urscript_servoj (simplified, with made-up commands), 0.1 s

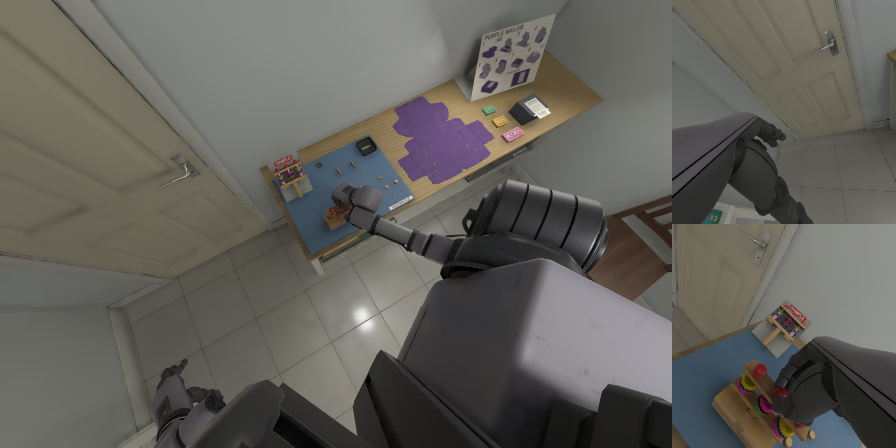R joints -19 13 95 -2 -41 25, 360 -373 985, -1 1 -100, 96 -27 -1, 10, tips 15 35 124, 22 61 125, 5 60 125, -12 43 56, -28 40 51. L joints -14 6 128 4 -77 4, 390 290 1165, 0 0 -100, -100 0 0, 96, tips 15 12 123, 26 -105 124, 5 -106 125, -16 -106 122, -40 -102 103. Torso joints 776. Base. Camera 187 -45 1861, 16 -27 -95, -86 -51 0
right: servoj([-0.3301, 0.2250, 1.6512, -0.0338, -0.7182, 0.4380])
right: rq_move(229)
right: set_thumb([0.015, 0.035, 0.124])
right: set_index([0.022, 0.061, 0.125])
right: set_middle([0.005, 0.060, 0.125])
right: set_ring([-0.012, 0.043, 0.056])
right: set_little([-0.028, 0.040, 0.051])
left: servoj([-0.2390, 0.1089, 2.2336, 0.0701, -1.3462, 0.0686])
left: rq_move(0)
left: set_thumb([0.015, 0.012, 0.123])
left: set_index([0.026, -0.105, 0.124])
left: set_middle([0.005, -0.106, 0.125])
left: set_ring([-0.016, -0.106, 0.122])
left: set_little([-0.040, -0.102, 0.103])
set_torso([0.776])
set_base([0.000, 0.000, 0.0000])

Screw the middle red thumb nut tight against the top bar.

right: servoj([-0.2675, 0.1004, 1.5705, -0.4505, -0.8862, 1.0104])
right: rq_move(255)
right: set_thumb([0.017, 0.049, 0.120])
right: set_index([0.022, 0.055, 0.123])
right: set_middle([0.005, 0.054, 0.123])
right: set_ring([-0.012, 0.042, 0.056])
right: set_little([-0.027, 0.039, 0.051])
